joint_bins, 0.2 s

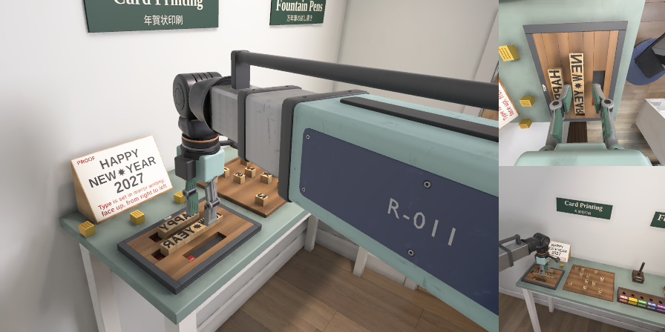R joints 65 86 69 69 0 -86 70, 306 -539 63, 0 0 -100, -71 70 0, 36. Torso joints 665. Base. Camera 294 6 434, -12 -89 -44, -99 11 5

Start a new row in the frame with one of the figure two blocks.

143 128 134 134 128 128 113 96 128 128 128 128
